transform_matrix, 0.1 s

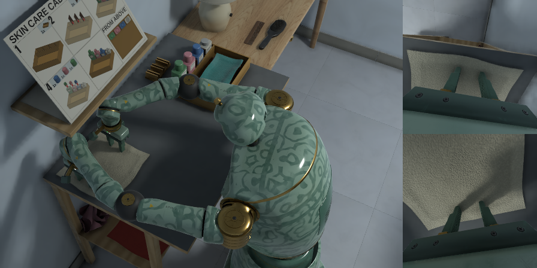R 682 -27 16, 0 1 -100, 97 -23 0, 42. L 717 152 16, 0 0 -100, 97 -23 0, 42. Base. Camera 27 867 1481, 20 -57 -79, -94 -34 1
right matrix: 0.233 0.972 0.005 0.682 0.972 -0.233 0.006 -0.027 0.006 0.003 -1.000 0.016; gripper: 0.042
left matrix: 0.228 0.974 0.003 0.717 0.974 -0.228 0.002 0.152 0.003 0.002 -1.000 0.016; gripper: 0.042
base: 0.000 0.000 0.000

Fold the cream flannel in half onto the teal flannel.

right matrix: 0.232 0.973 0.005 0.682 0.973 -0.232 0.005 -0.026 0.006 0.004 -1.000 0.013; gripper: 0.032
left matrix: 0.228 0.974 -0.006 0.718 0.974 -0.228 -0.003 0.152 -0.004 -0.005 -1.000 0.012; gripper: 0.032
